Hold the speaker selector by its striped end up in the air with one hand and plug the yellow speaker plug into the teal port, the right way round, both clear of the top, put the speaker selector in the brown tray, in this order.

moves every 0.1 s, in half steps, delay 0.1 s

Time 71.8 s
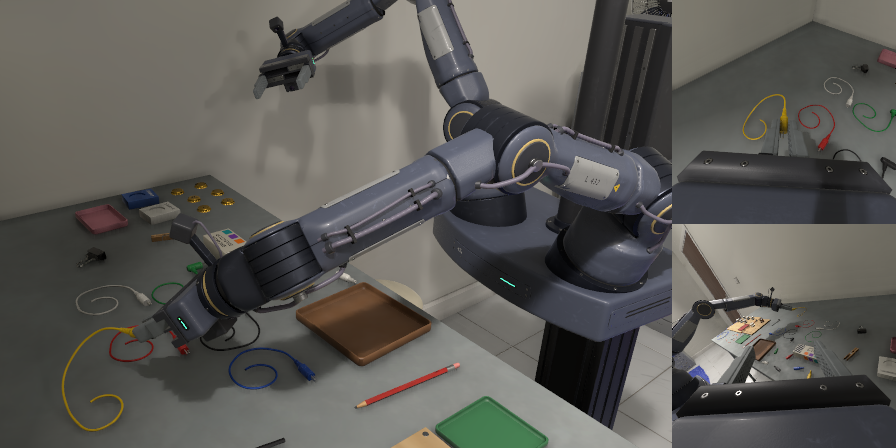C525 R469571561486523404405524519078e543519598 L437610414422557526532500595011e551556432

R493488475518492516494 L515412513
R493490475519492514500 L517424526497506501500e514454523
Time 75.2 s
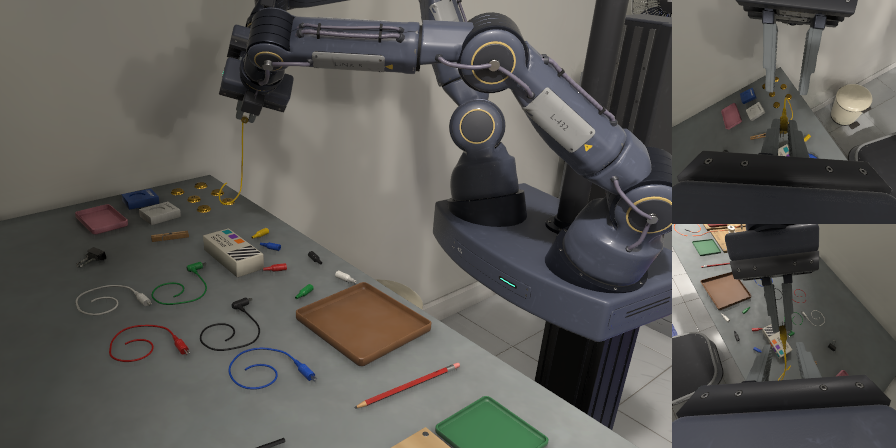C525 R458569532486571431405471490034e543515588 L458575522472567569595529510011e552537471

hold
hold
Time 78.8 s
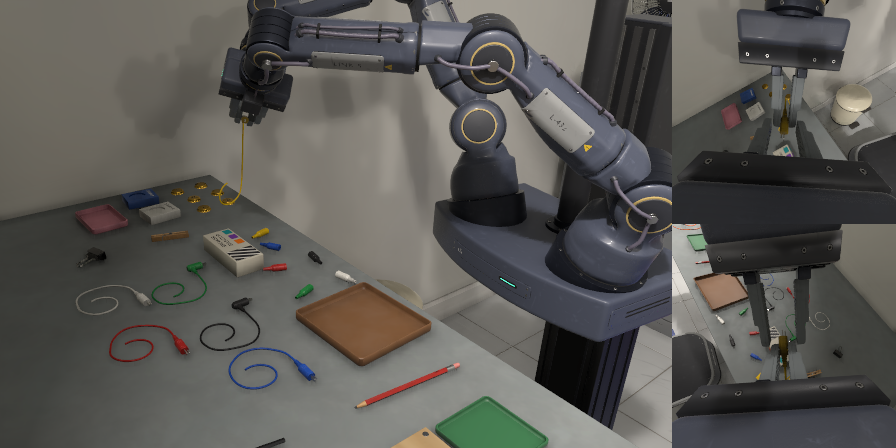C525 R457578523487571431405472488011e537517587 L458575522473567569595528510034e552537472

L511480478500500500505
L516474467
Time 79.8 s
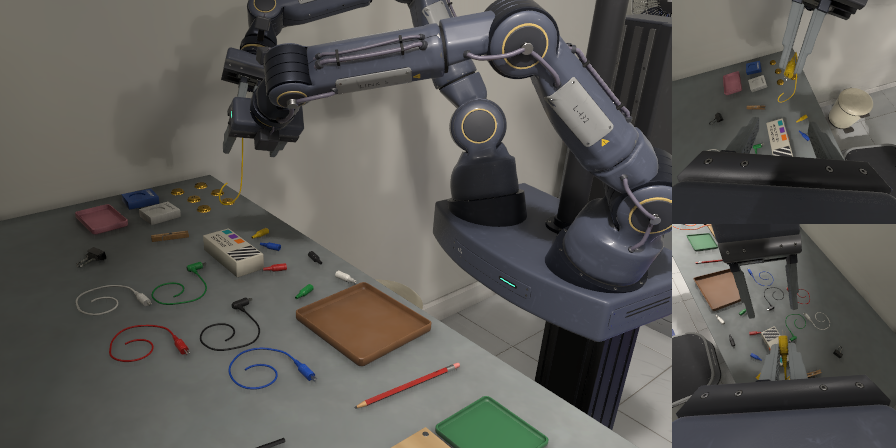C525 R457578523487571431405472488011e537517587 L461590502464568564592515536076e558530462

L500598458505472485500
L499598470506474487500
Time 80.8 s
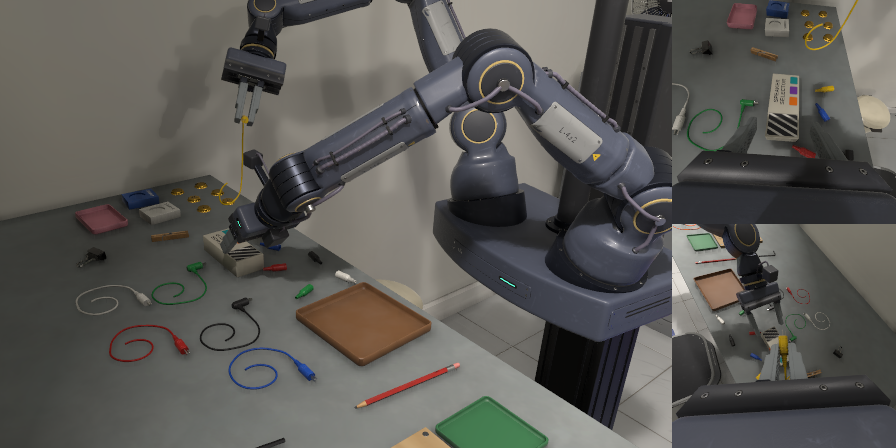C525 R457578523487571431405472488011e537517587 L459624495458571557581500559076e550540459

hold
hold
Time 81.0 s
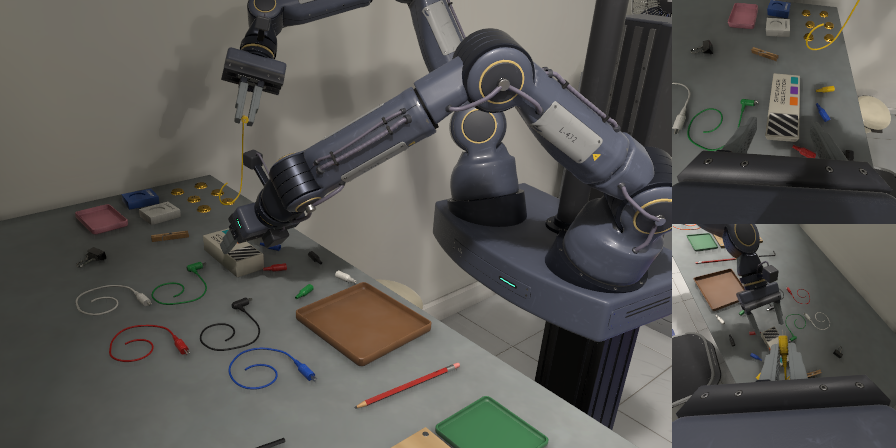C525 R457578523487571431405472488011e537517587 L459624495458571557581500559076e550540459

L501502503
L498510506
L495520511
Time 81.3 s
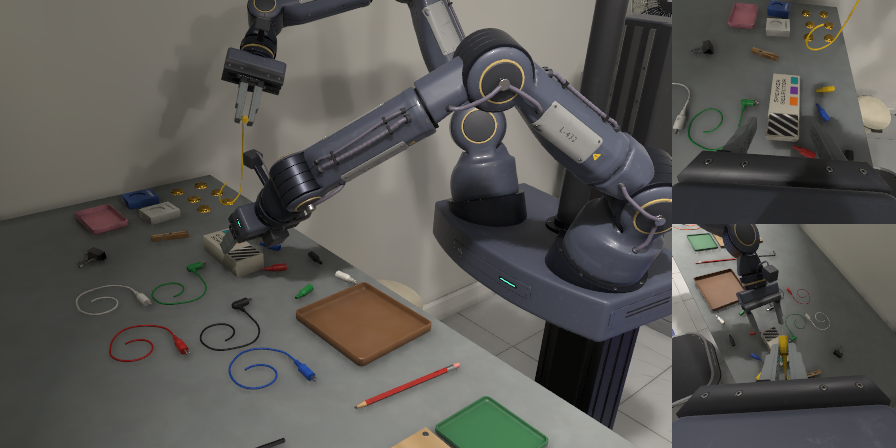C525 R457578523487571431405472488011e537517587 L459625495458571557581500559076e550541460

L491528514
L489534515
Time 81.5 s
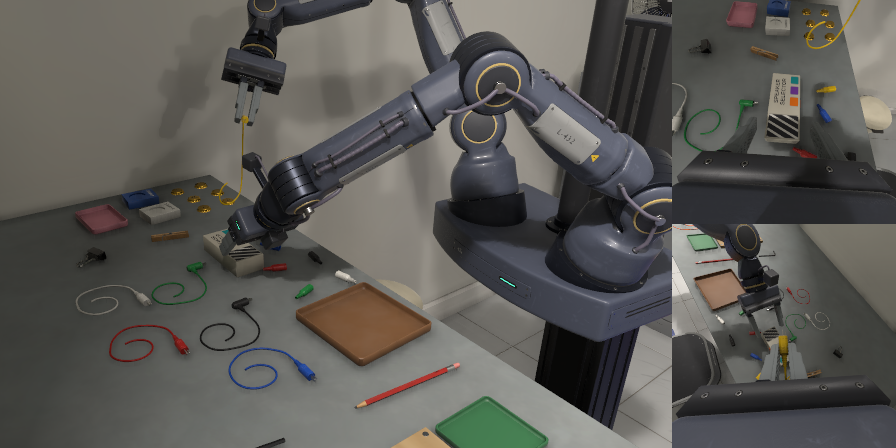C525 R457578523487571431405472488011e537517587 L458626496458571557581500559076e549542460

L489534515
L491530514
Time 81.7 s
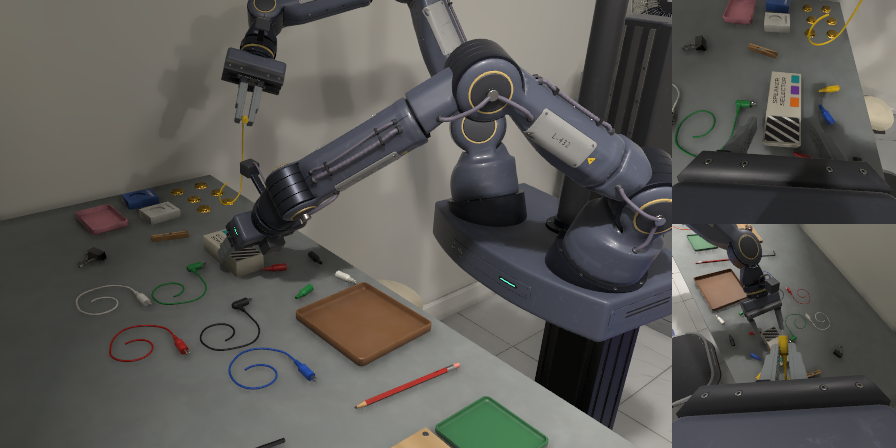C525 R457578523487571431405472488011e537517587 L456631498458571557581500559076e546547461

L494522513500500500460
L496514507500500500460
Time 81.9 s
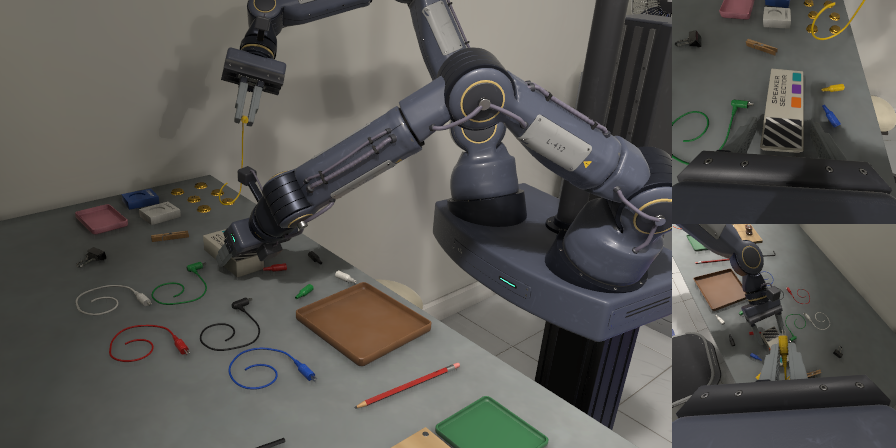C525 R457578523487571431405472488011e537517587 L455634500458571557581500559076e545549462

L499506504499500502460
L500502500501500503460
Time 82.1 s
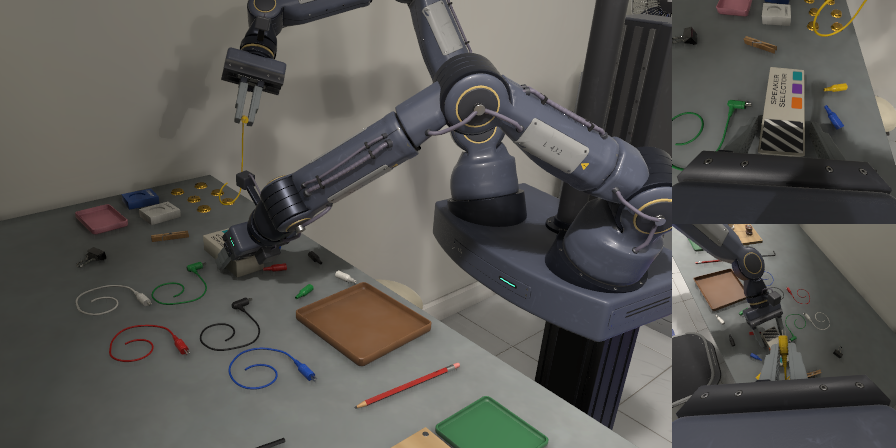C525 R457578523487571431405472488011e537517587 L455635500459571557581500559067e545549462

L502500501502500501460
L502500501500500500490
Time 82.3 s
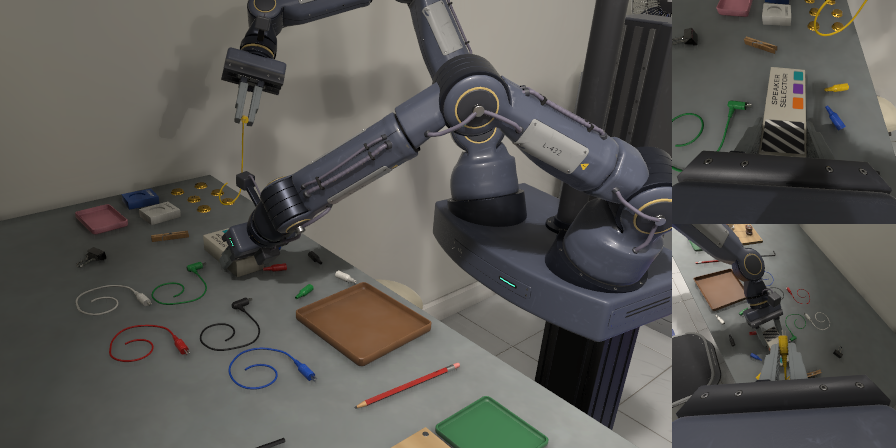C525 R457578523487571431405472488011e537517587 L455636500458571557581500559056e544550462

L502500501500500500490
L502500501500500500490
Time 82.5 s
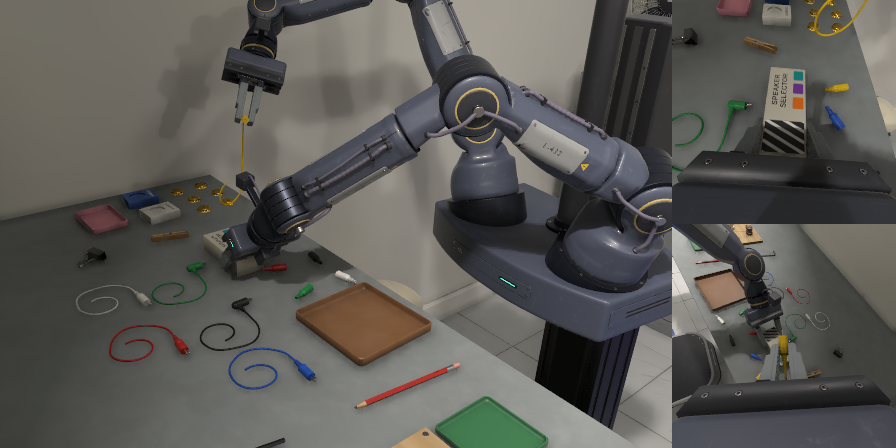C525 R457578523487571431405472488011e537517587 L455636500458571557581500559056e544550462

hold
hold
hold
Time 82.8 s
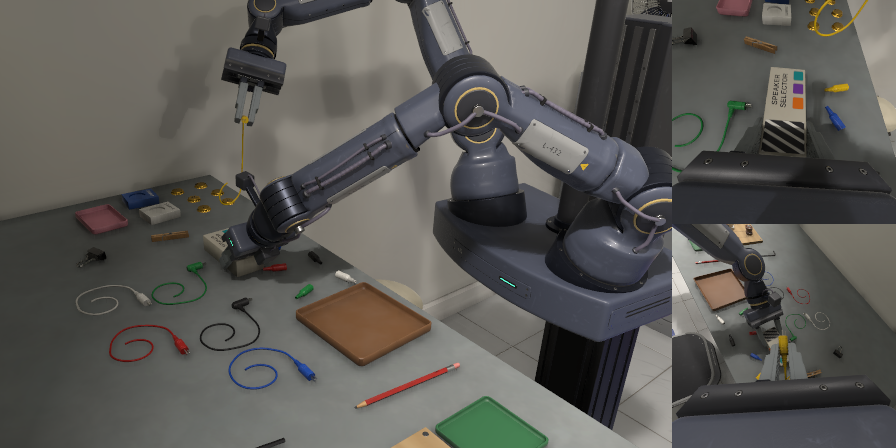C525 R457578523487571431405472488011e537517587 L455636501458571557581500559056e544550462

R505498497500502500500 L503490499
R508500496499506497500 L503476499
R513502493497510495500 L503452499
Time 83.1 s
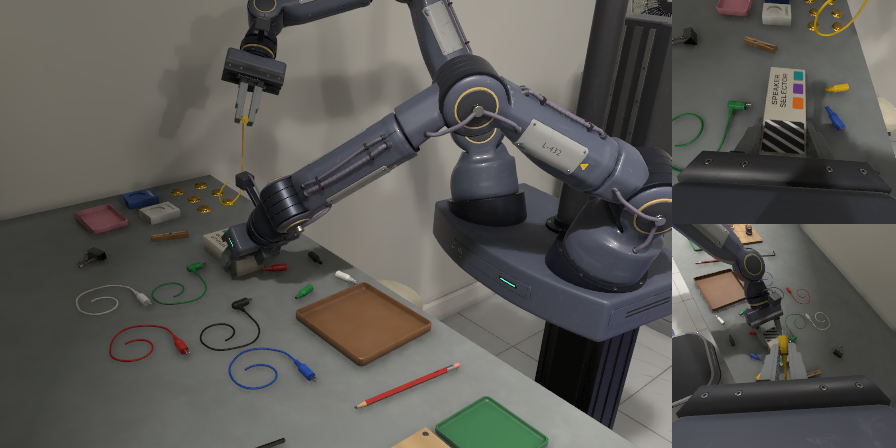C525 R457578523487571431405472489011e538517587 L455635500458571557581500559056e545549463

R518504489498516493500 L504432499
R521504486497522491500 L511416493499496504500e531448516
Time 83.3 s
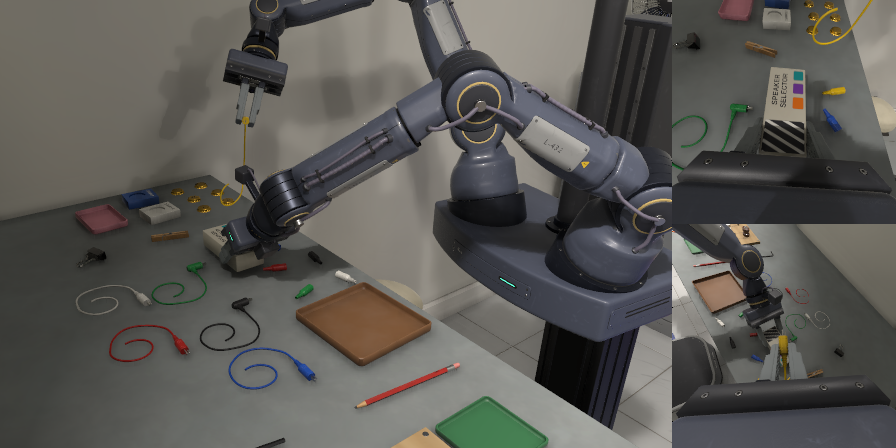C525 R458578522485571431404474494011e539516587 L455630500458571557581500559056e547545463

R524506482495524488500 L519408487496490505500e545434516
R527508481496526486500 L530402476494482506500
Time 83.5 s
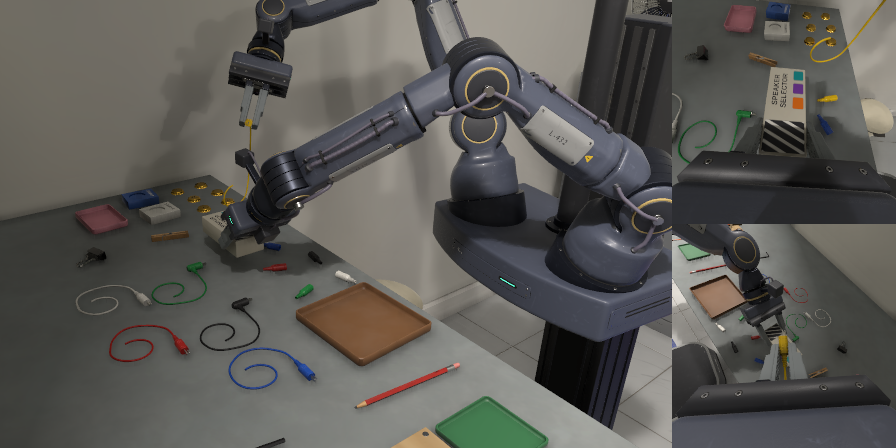C525 R460579521482571431403478502011e542515587 L456621499456571555579502561056e552538465

R527510481496526486500 L541404469491476508500
R526508483495526488500 L547404462489472509500
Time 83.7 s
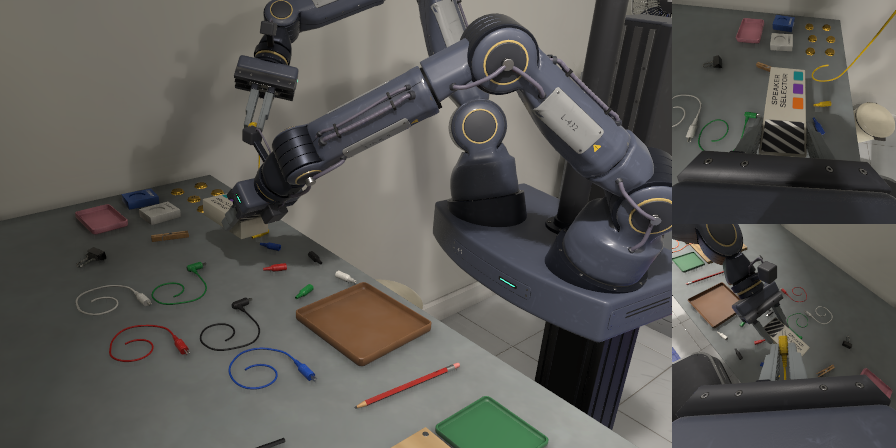C525 R462580519479571432402483512011e544514586 L459611497451571550575505566056e560529466

R526508483495526488500 L550404459486470510500
R526508483497528489500 L553404458486468510500
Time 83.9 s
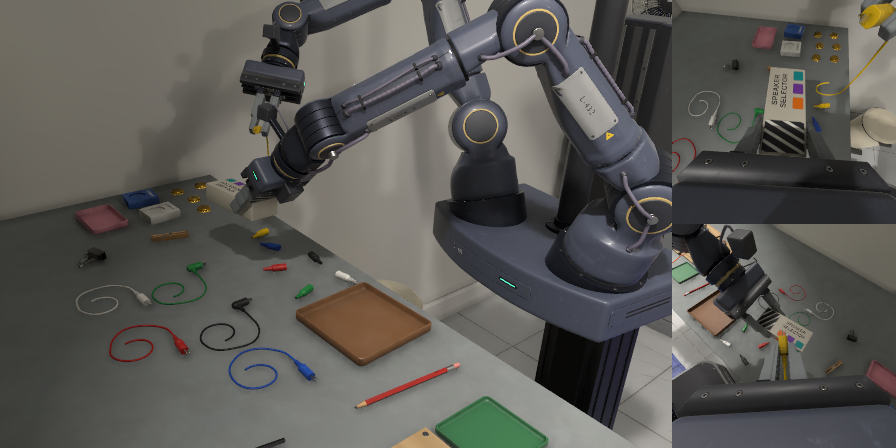C525 R465581517476570433403488521011e547513586 L464601493443571541567511573056e569520468

R525508480498526487500 L553406458486468510500
R520506477497524489500 L548414460489472509500
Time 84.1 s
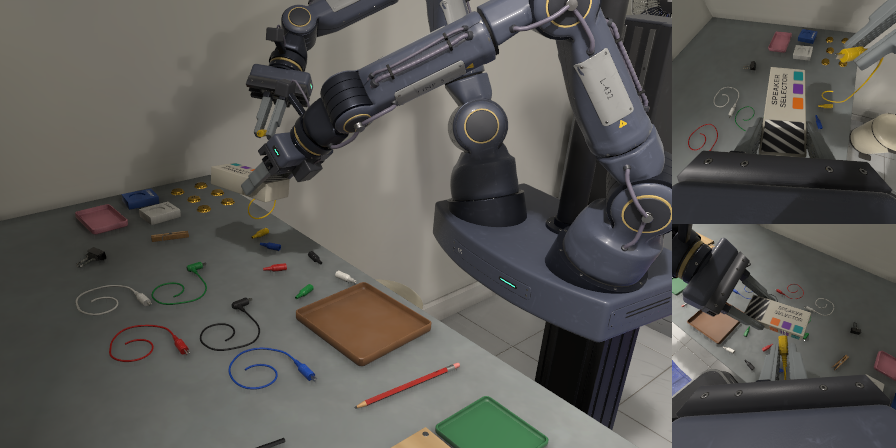C525 R467583515473571435405492531011e549512586 L469591488436571531557517580056e580514472

R512504474497520491500 L540428466491476508500
R503498470497514495500 L529448475492482506500
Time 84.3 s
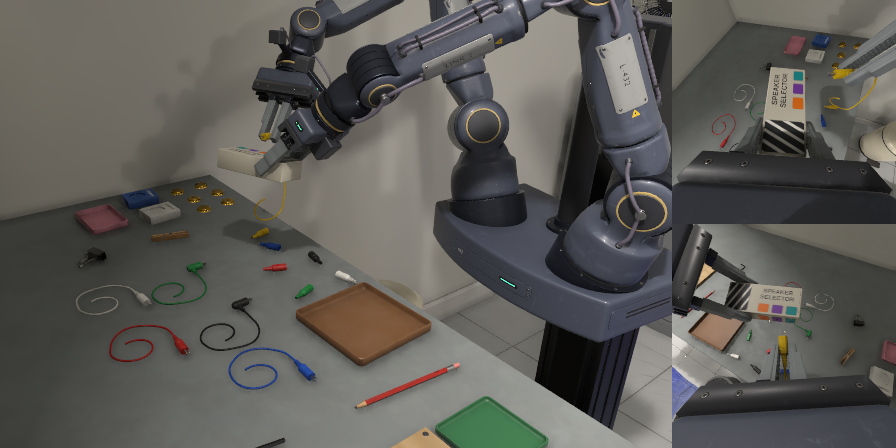C525 R469583512470571436408497539011e550512585 L474583484431569522549522584056e588510475

R498494466499508497500 L519466485494488505500
R492490466 L509482492
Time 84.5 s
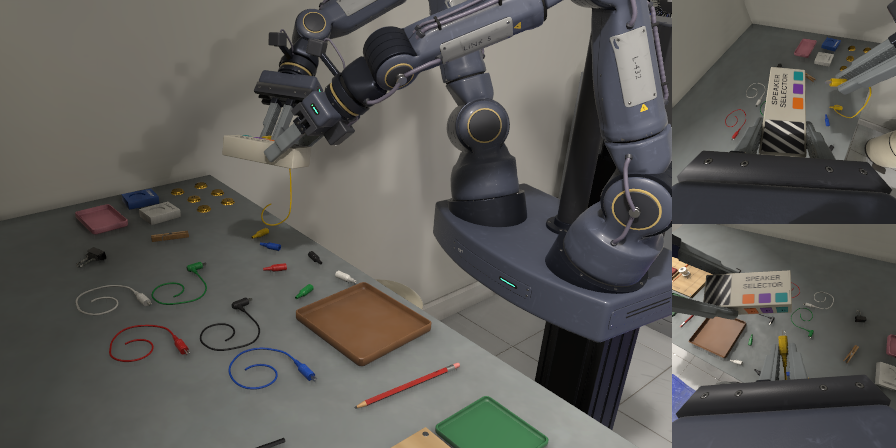C525 R469583509469571437410499543011e548512584 L476578482429569516543525587056e592509478

R492492472
R493492481500500500500
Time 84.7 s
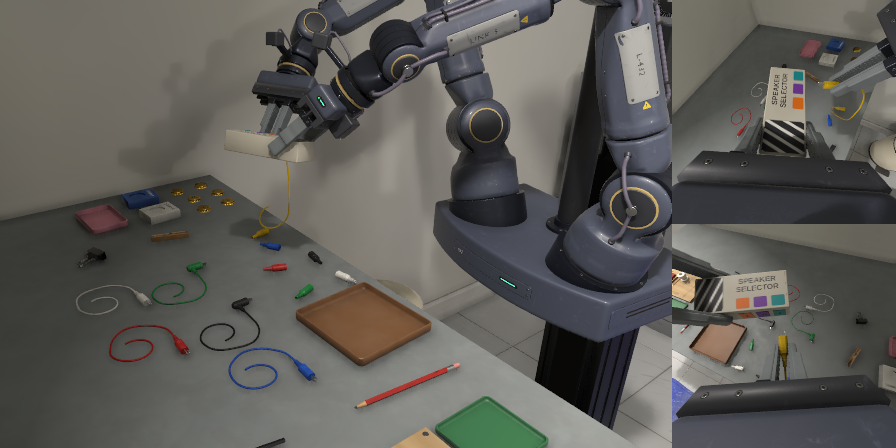C525 R467582506469571437410499544011e546512584 L477577481428568515542525587056e592509478

R497494489 L504498501
hold
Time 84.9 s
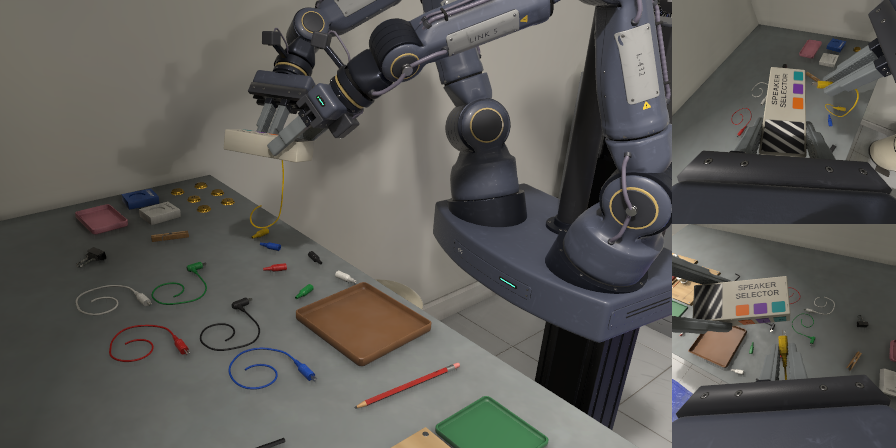C525 R467582504469571437410499544011e545513583 L477577481428568515542525587056e592509478

R503498497
L503498499
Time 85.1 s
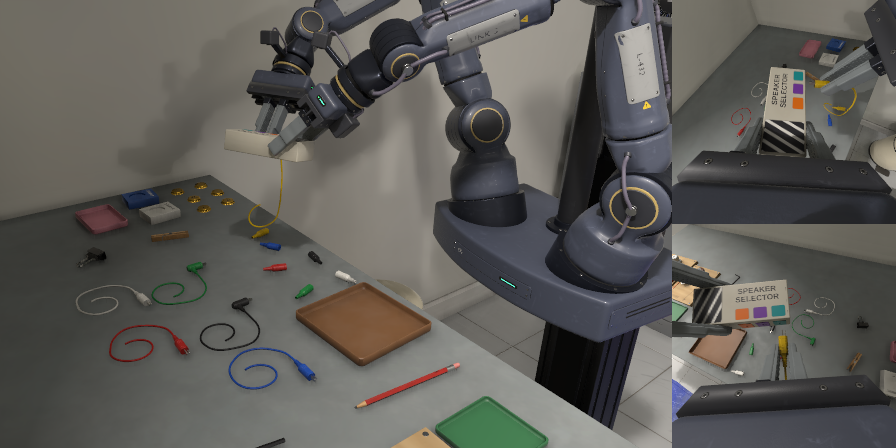C525 R466582504469571437410499544011e545513583 L477577481428568515542525587056e592509478

hold
hold
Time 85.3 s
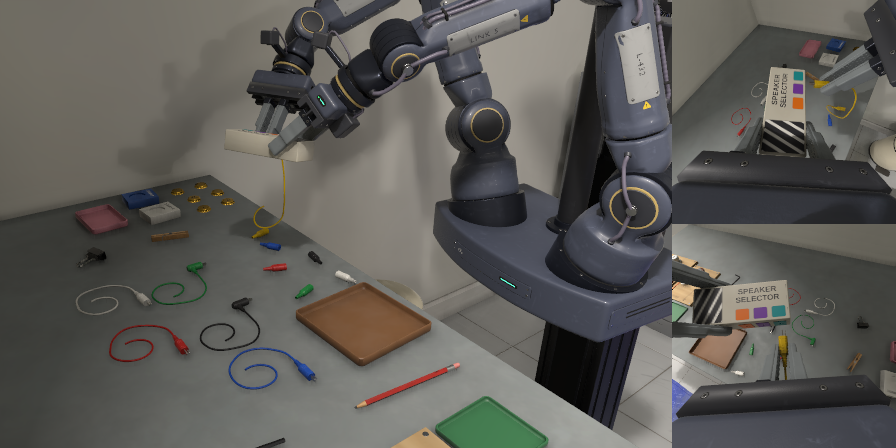C525 R466582504469571437410499544011e545513583 L477577481428568515542525587056e592509478

hold
hold
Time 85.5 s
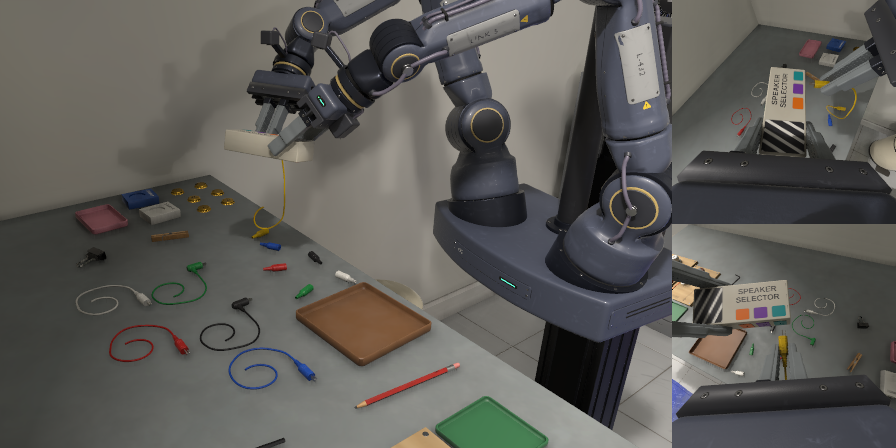C525 R466582504469571437410499544011e545513583 L477577481428568515542525587056e592509478

hold
hold
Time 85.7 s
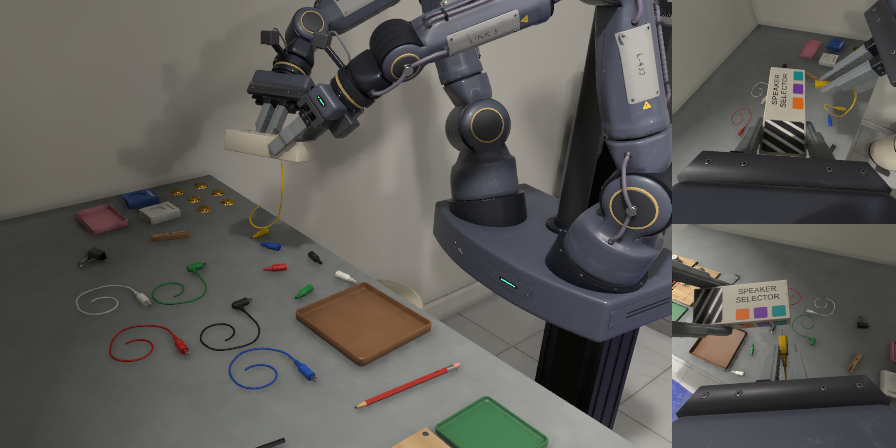C525 R466582504469571437410499544011e545513583 L477577481428568515542525587056e592509478

hold
hold
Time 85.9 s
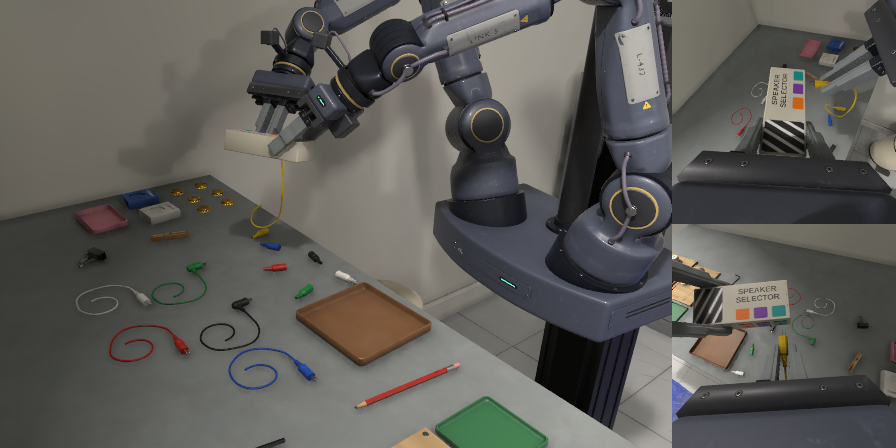C525 R466582504469571437410499544011e545513583 L477577481428568515542525587056e592509478

hold
hold
R503496499498500499500
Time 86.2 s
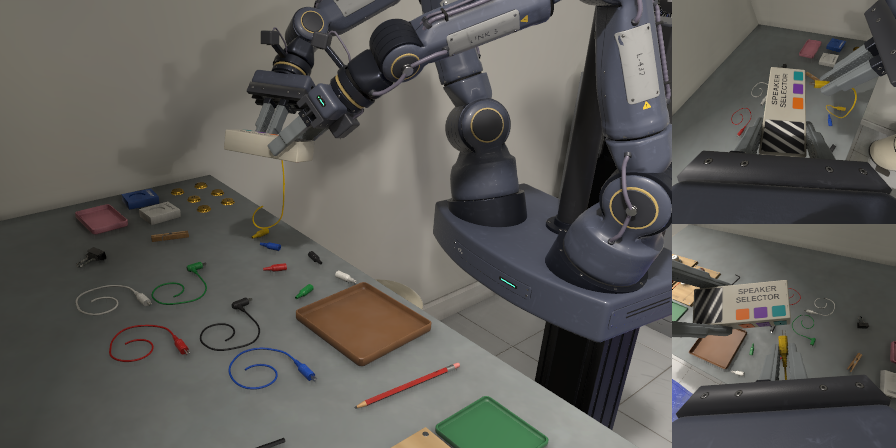C525 R466582504469571437410499544011e545513583 L477577481428568515542525587056e592509478

R501496496
R502494492496498499500
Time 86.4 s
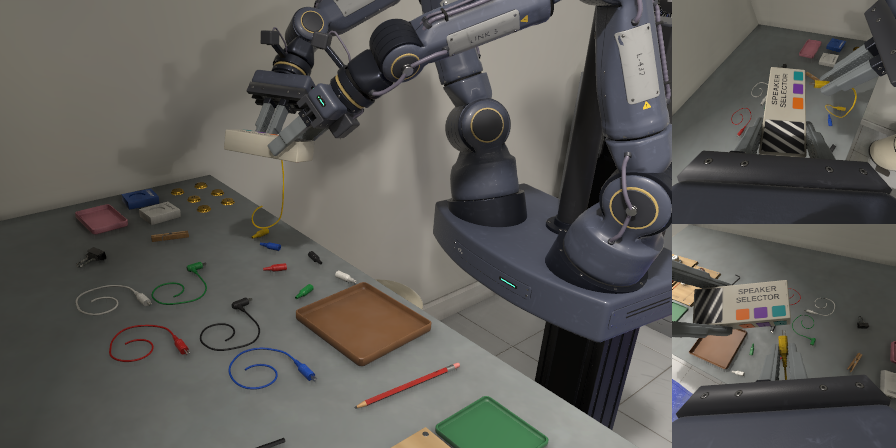C525 R466582503469571437410500544011e545513583 L477577481428568515542525587056e592509478

R501494490494498498500
R500494492
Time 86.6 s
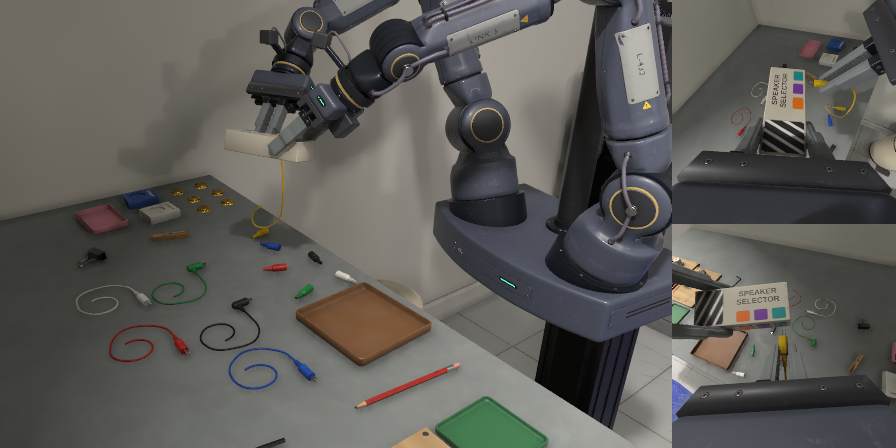C525 R466581503470570435410501543011e544513583 L477577481428568515542525587056e592509478

R500496494
R500496492
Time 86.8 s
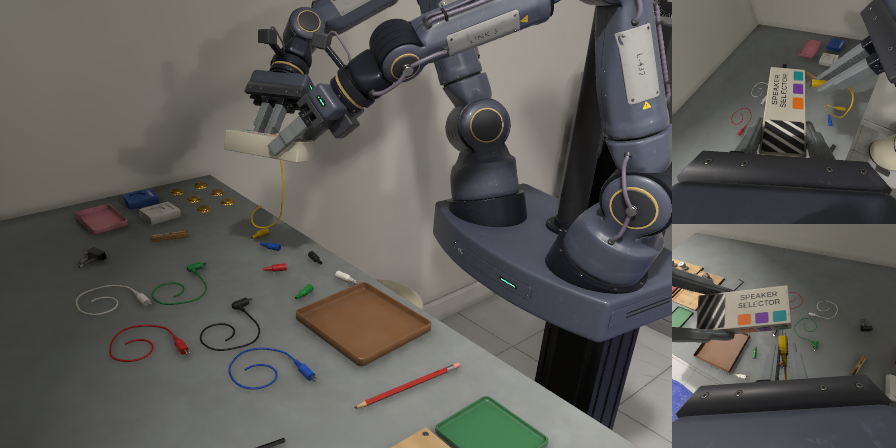C525 R466581502470569434410502543011e544513583 L477577481428568515542525587056e592509478

R500496492
R499496491497500501500 L502498501500502500500
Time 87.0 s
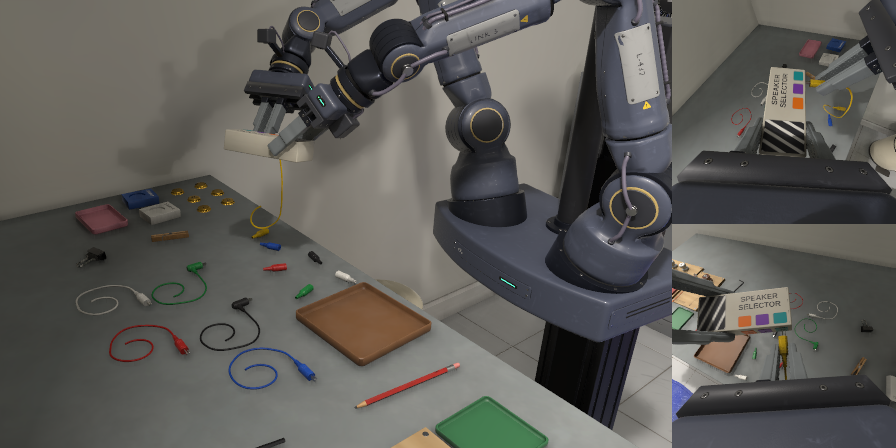C525 R466581501470569434410502543011e543513583 L477577481428568514542525587056e592509478

R497496489 L502498501498504499500
R496494486 L502498501498506499500
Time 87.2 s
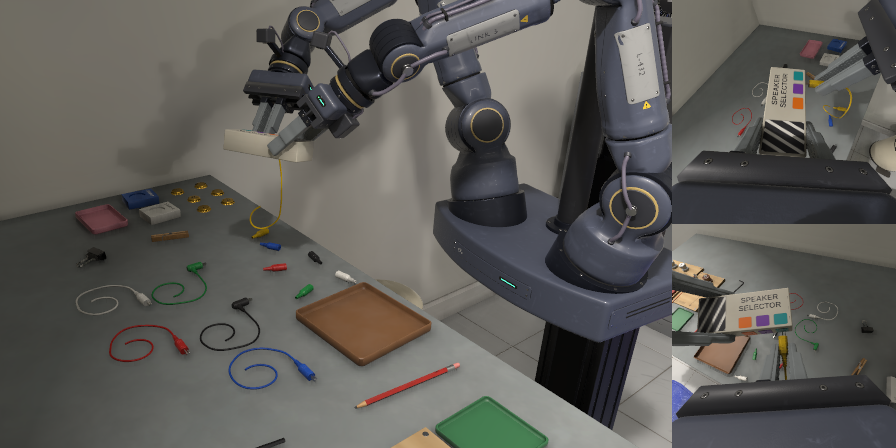C525 R465581500470569434410502543011e542513583 L476577481428568514542526587056e592509478

R495492484 L504498501501508498500
R495492484497500501500 L503498503501510498500
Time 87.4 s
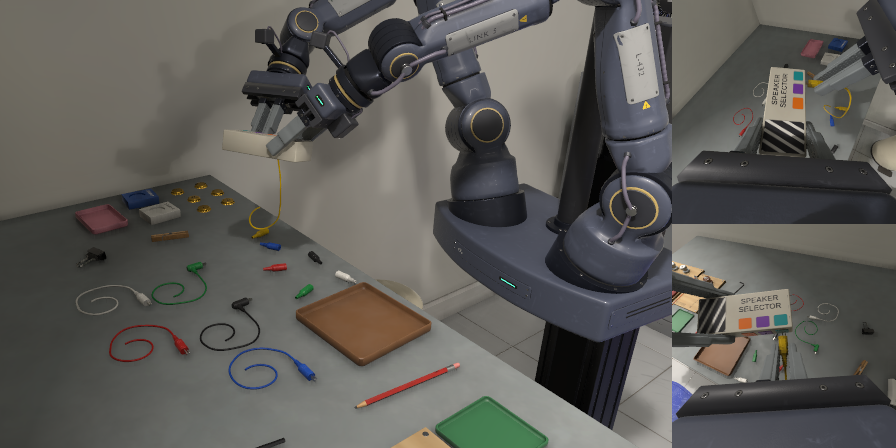C525 R465580499470569434410502543011e542514582 L476577480428568514542527587056e592509478

R493492483 L504500508499512497500
R493492481 L505500510499512497500
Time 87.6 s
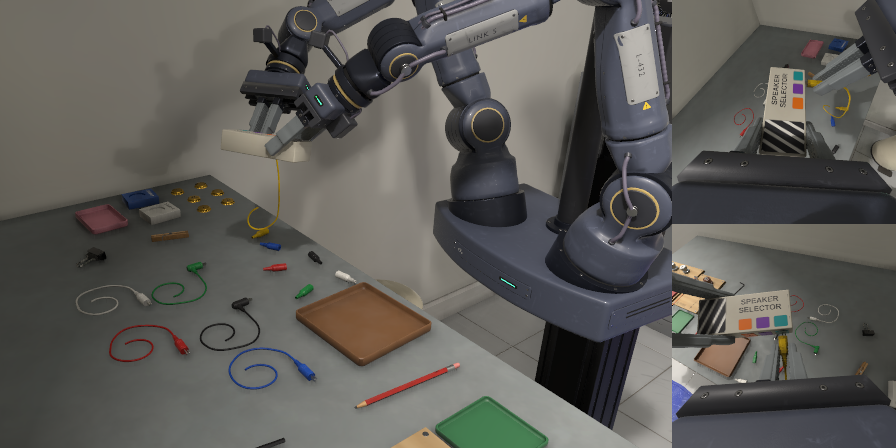C525 R464580498470569434410502543011e541514582 L476576479428568514542526587056e591509477

R494492479497500503500 L505500510501514496500
R494492479495500503500 L507500513501516496500
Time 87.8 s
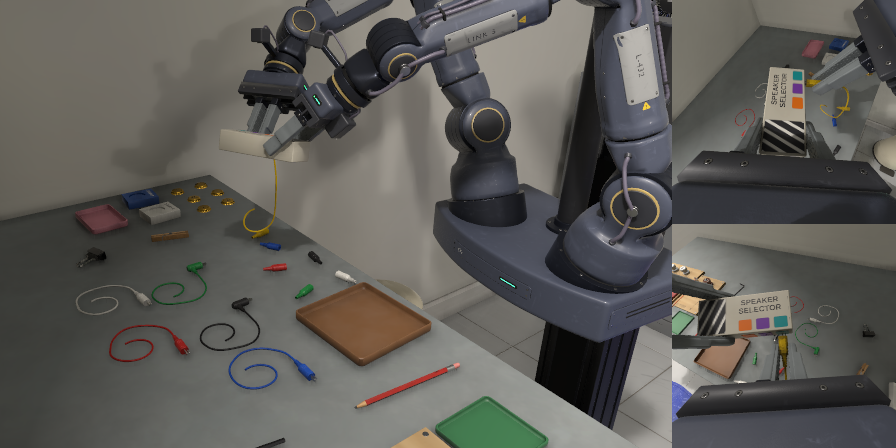C525 R463580497470569434410502543011e540514581 L475576479428568514542527586056e591509477

R494492479495500503500 L506502514501516496500
R494492479 L507502517499518496500
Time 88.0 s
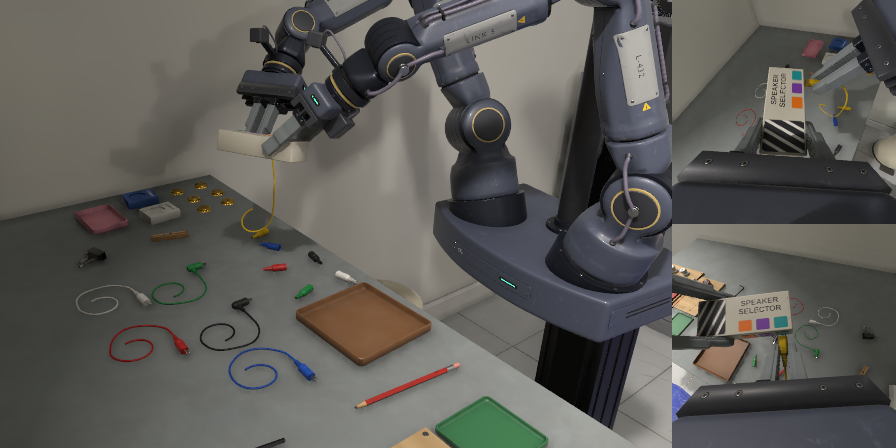C525 R463580496470568433410502543011e539514581 L475576478428568515543527586057e591509476

R495492482
R498492485
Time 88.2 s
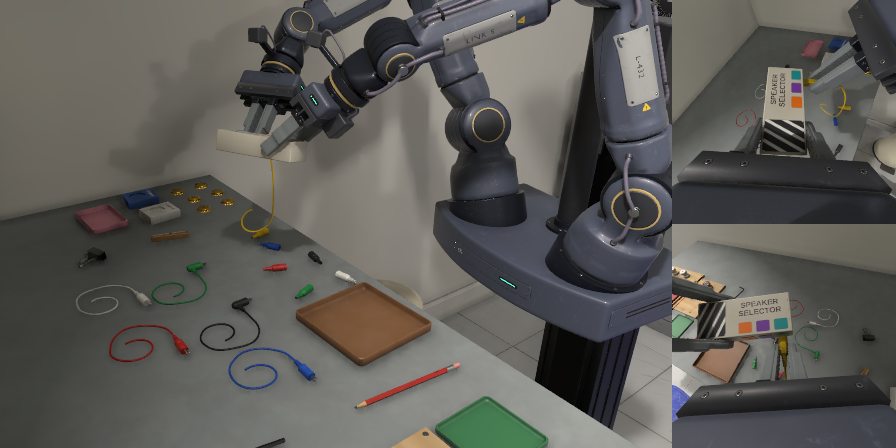C525 R462579496470568433410502543011e539514581 L475576478429568516545527585057e590509475

hold
hold
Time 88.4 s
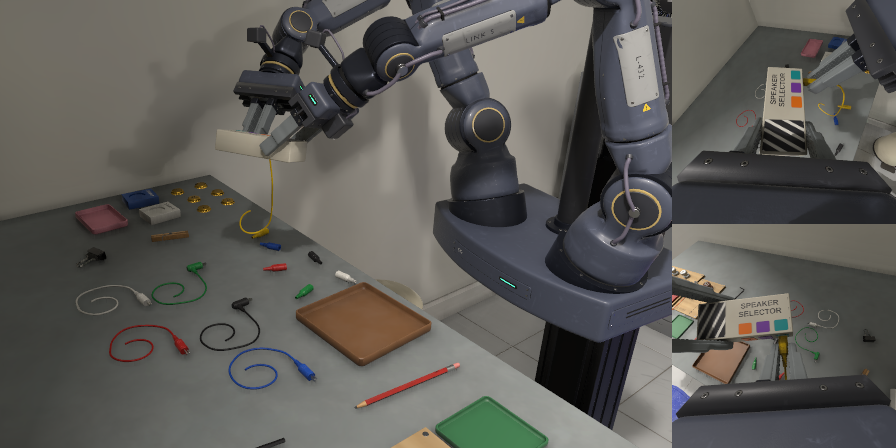C525 R462579495470568433410502543011e539514580 L475576477429568516545527585057e590509475

hold
hold
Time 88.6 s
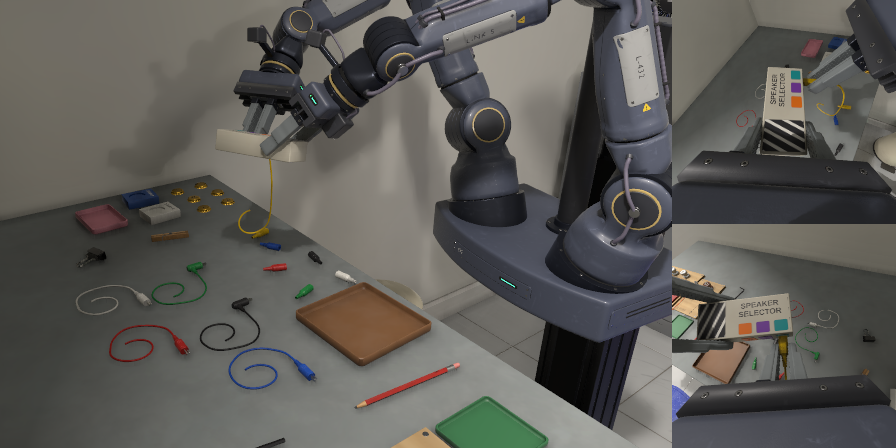C525 R462579495470568433410502543011e539514580 L475576477429568516545527585057e590509475

hold
hold
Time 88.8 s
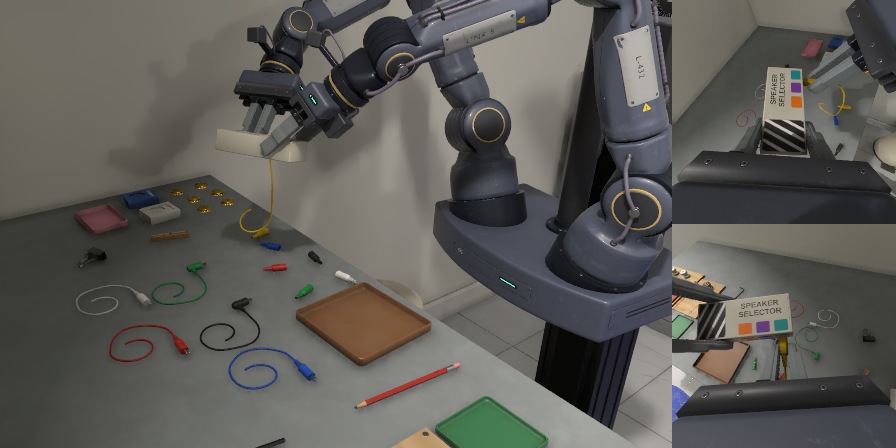C525 R462579495470568433410502543011e539514580 L475576477429568515545527585057e590509475

hold
hold
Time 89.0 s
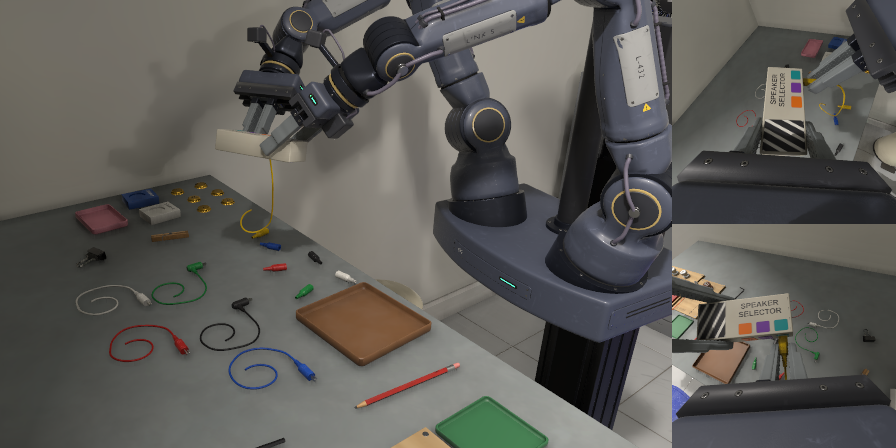C525 R462579495470568433410502543011e539514580 L475576477429568515545527585057e590509475

hold
hold
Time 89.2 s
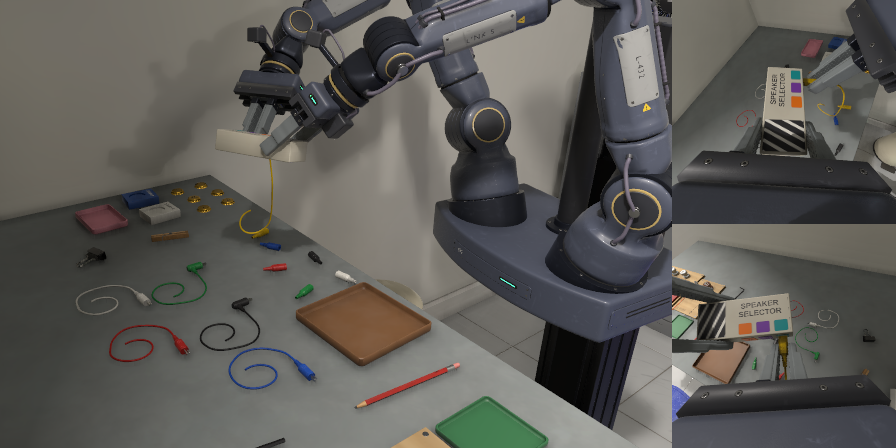C525 R462579495470568433410502543011e539514580 L475576477429568515545527585057e590509475

hold
hold
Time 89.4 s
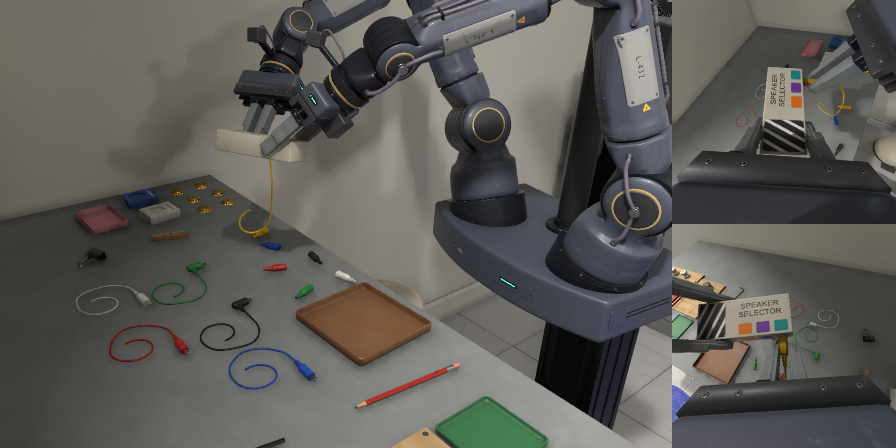C525 R462579495470568433410502543011e539514580 L475576477429568515545527585057e590509475

R502496494 L510504522501512496500
R506496500 L511504524503508497500
R510498507500500500500 L513504525503504499500
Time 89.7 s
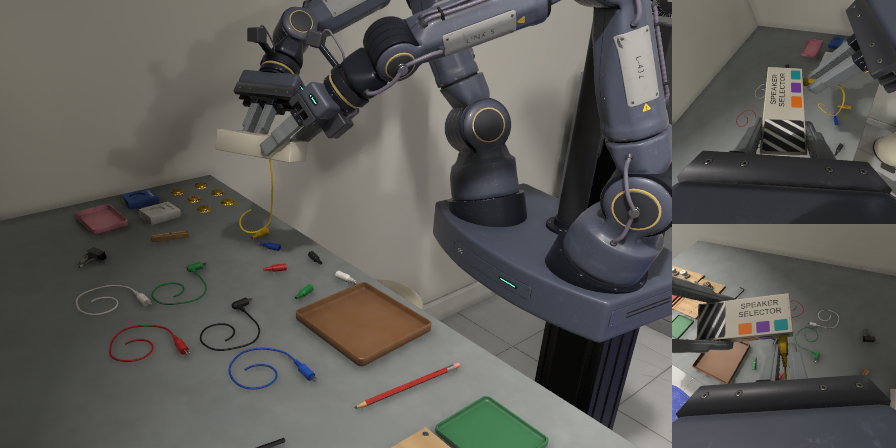C525 R462579495470568433410502543011e539514581 L475576478429568516545527585057e590509476

R513500512503500499500 L514504521503500499500
R514502515503500499500 L512504516503498499500
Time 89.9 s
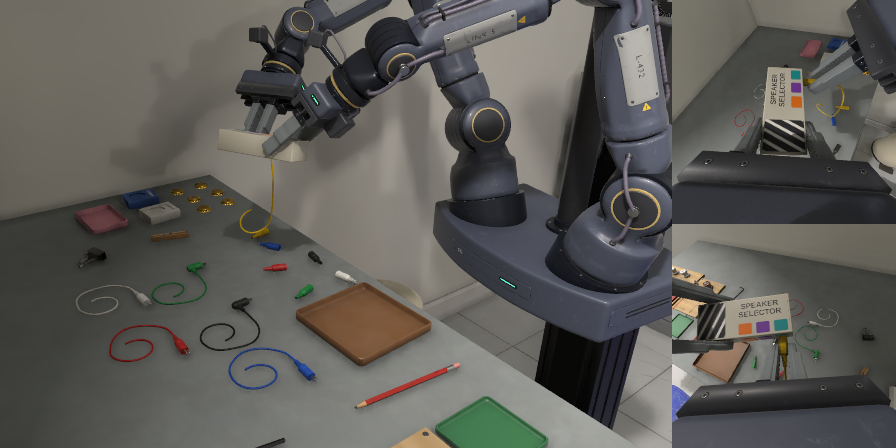C525 R463580497470568433410502543011e541514581 L476576480428568515543527586057e592509477

R510502514 L509502511502498501500
R508500509
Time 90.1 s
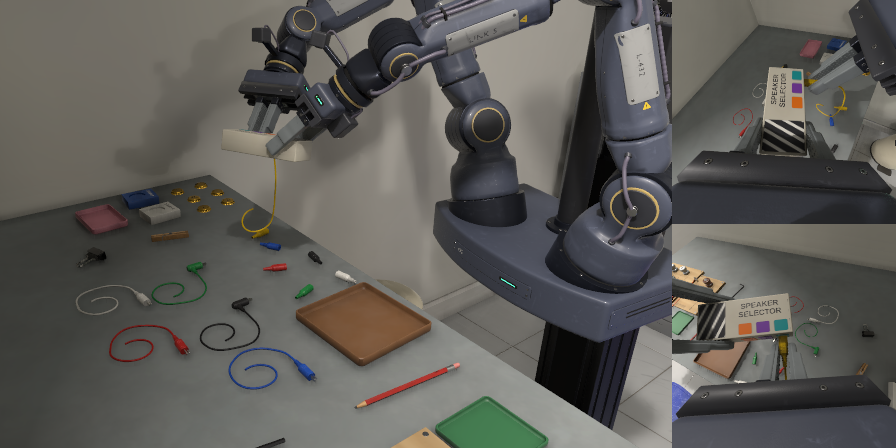C525 R464580499470569434410502543011e542514582 L477577481428568515542526587056e592509478

hold
hold
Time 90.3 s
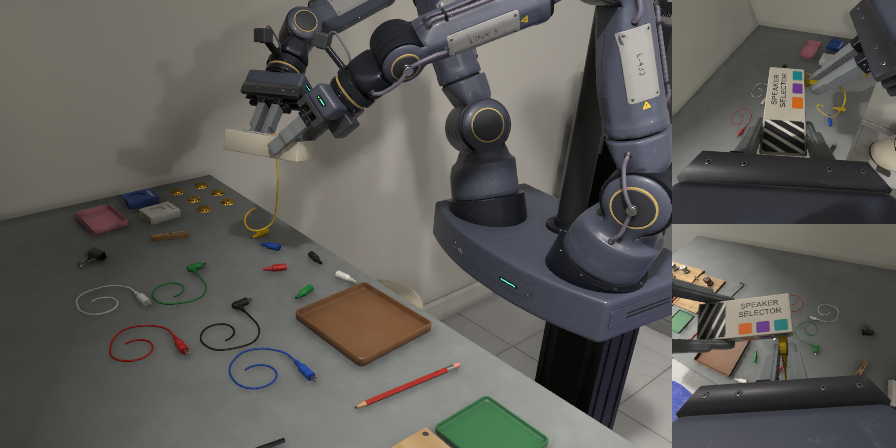C525 R465580500470569434410502543011e542513582 L477577482428568515543526587056e592509478

R504498501
hold
